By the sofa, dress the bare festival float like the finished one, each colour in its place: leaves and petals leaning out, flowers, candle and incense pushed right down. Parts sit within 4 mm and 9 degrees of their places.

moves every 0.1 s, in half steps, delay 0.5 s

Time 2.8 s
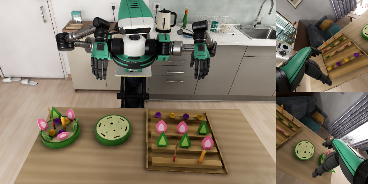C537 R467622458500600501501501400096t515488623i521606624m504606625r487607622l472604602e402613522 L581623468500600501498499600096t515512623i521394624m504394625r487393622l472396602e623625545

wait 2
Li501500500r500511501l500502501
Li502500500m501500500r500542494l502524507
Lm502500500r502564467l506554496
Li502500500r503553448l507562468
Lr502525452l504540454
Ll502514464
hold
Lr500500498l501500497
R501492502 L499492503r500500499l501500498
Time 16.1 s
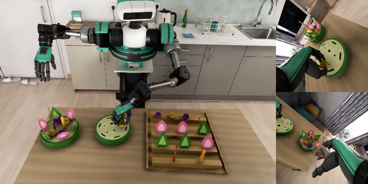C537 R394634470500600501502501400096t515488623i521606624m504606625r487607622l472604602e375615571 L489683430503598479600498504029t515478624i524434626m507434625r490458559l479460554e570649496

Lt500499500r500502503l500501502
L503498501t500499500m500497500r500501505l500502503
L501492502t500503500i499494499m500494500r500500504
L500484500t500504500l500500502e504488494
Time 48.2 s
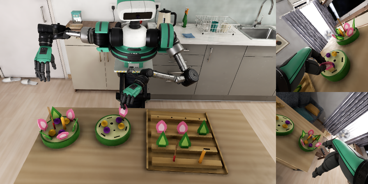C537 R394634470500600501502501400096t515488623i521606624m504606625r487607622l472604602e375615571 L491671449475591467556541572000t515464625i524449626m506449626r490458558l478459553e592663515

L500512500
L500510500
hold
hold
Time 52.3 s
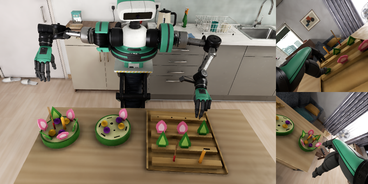C537 R394634470500600501502501400096t515488623i521606624m504606625r487607622l472604602e375615571 L593670436497588453506547588024t515473624i524433626m506433626r490460566l479461559e631619555

L498512496t500495500i500506500m500506500
L497526493
L497540484502500499500t500495500i500506500m500506500
L498546477t500496500i500506500m500506500
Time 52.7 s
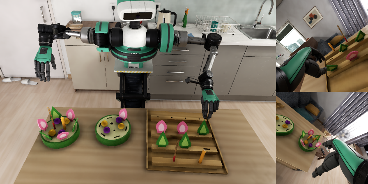C537 R394634470500600501502501400096t515488623i521606624m504606625r487607622l472604602e375615571 L597670435498588453504547588024t515473624i524433626m506433626r490460566l479461559e631618555

L499540479t500496500i500506500m500506500e491546482
L499528485t500496500i500506500m500506500
L499512494t500495500i499507499m500506499
L499504498t500495500m500505499
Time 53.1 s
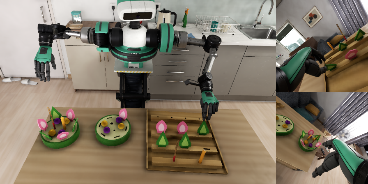C537 R394634470500600501502501400096t515488623i521606624m504606625r487607622l472604602e375615571 L597674433498589454504546588014t515468624i524439626m506439626r490460566l479461559e631624554

Lt500497500
Lt500496498m500502499
L500498500t501492497i499503499m500503498r500500497l500500498
L500484500
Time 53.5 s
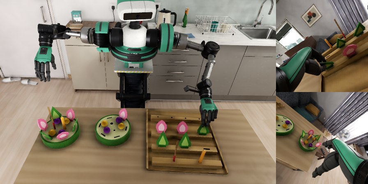C537 R394634470500600501502501400096t515488623i521606624m504606625r487607622l472604602e375615571 L597681430498589454504546589003t515464624i524446626m506446626r490460566l479461559e629631551

L500462500t501491498i499505499m500504499r500500497l501500497
L496430502500502500500r500500497
L490408503500506500500m499504498l501499498
L468406502500516500500
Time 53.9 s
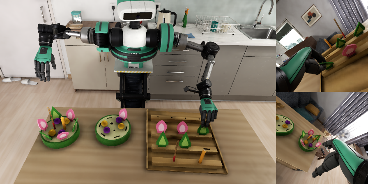C537 R394634470500600501502501400096t515488623i521606624m504606625r487607622l472604602e375615571 L597681430498589454504546589001t515463624i524447626m506447625r490460565l479461559e629632551

L443422501503528501500i499504498r500500497l500500498
L415452499503542501500
L397478499502554499500t501492497r500499498l500500498
L386494499502558499500
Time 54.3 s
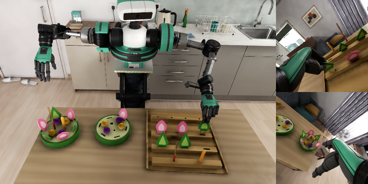C537 R394634470500600501502501400096t515488623i521606624m504606625r487607622l472604602e375615571 L596668430498589454505546588000t515463625i524448626m507447626r490460562l479460556e630625552

L384498498502560499500
L381500497502560499500r500499499l500499499
L381500497502560499500
L382500499502560499500
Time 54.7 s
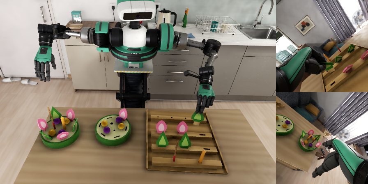C537 R394634470500600501502501400096t515488623i521606624m504606625r487607622l472604602e375615571 L579657430485589457530545584000t515462625i524448626m506447625r490460559l479460554e629628547

L382500499502560499500
L381500497501560497500
L383500497499558498500
L381506497499558498500
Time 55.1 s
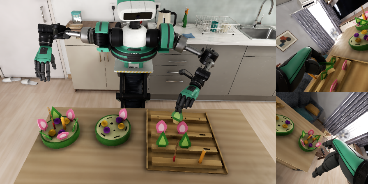C537 R394634470500600501502501400096t515488623i521606624m504606625r487607622l472604602e375615571 L554657429470590469563543565000t515463624i524448626m506447625r490459558l478459552e622640532

L383514497501558497500e396492417
L387538497501554497500e390490429
L399560498499548498500e391492444
L427562500499536498500
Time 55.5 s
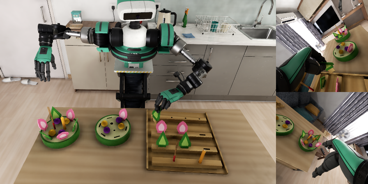C537 R394634470500600501502501400096t515488623i521606624m504606625r487607622l472604602e375615571 L529657429461591485585542533000t515463624i524448626m506447625r490459558l478459552e605647513

L455546499499522498500
L480524501500510500500
L496506500
hold
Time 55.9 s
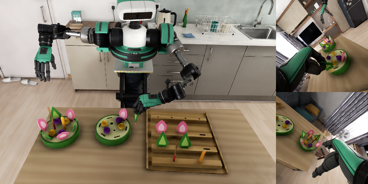C537 R394635470500600501502501400096t515488623i521606624m504606625r487607622l472604602e375615571 L505665429459591502591541497000t515463624i524448626m506447625r490459558l478459552e582646498

hold
L500500500
hold
L502502499501500502500
